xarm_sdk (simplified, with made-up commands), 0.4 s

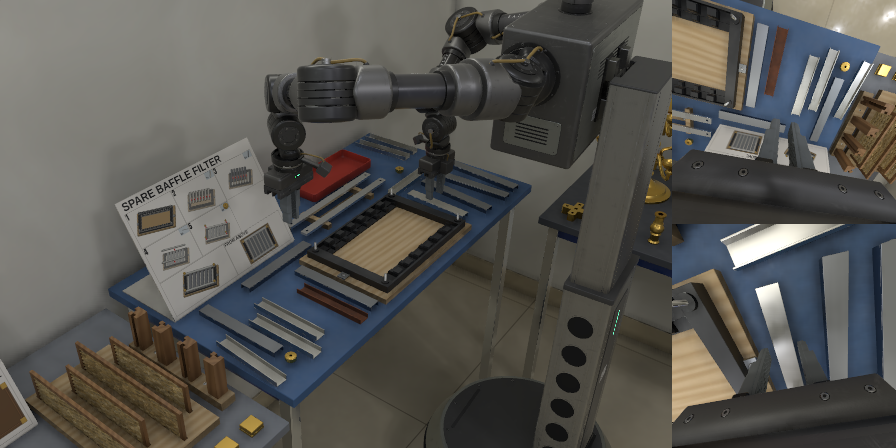R 398 -119 894, 0 0 -100, -15 -99 0, 38. L 460 460 1099, 0 0 -100, 4 100 0, 14. Base. Camera -398 1517 1949, 48 -69 -54, -82 -57 -1
right.set_servo_cartesian([398.3, -119.2, 894.5, 179.9, 0.0, -8.6])
right.set_gripper_position(294)
left.set_servo_cartesian([459.5, 460.3, 1098.5, -179.9, -0.1, 177.9])
left.set_gripper_position(104)
base.move(0.0, 0.0, 0.0)

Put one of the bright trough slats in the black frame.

right.set_servo_cartesian([397.7, -118.8, 882.6, 179.9, 0.0, -7.6])
left.set_servo_cartesian([459.5, 459.9, 1098.7, -179.9, -0.1, 177.9])
